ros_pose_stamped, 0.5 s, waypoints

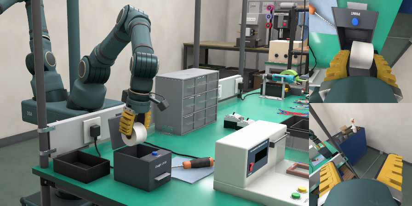R 411 -90 424, 65 69 -32, 72 -69 -4, 87. L 368 664 167, 0 -19 -98, 100 -7 2, 43. Camera 1258 1426 517, -77 -60 -23, -61 79 1
right_pose: {position: {x: 0.4106, y: -0.0896, z: 0.4243}, orientation: {x: -0.753, y: -0.307, z: -0.530, w: 0.242}}
right_gripper: {position: 0.0870}
left_pose: {position: {x: 0.3685, y: 0.6636, z: 0.1674}, orientation: {x: 0.730, y: 0.676, z: -0.063, w: 0.070}}
left_gripper: {position: 0.0428}

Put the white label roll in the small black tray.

right_pose: {position: {x: 0.4115, y: -0.0891, z: 0.4240}, orientation: {x: -0.753, y: -0.307, z: -0.529, w: 0.242}}
left_pose: {position: {x: 0.4591, y: 0.6423, z: 0.1783}, orientation: {x: 0.847, y: 0.531, z: -0.004, w: 0.038}}
left_gripper: {position: 0.0324}
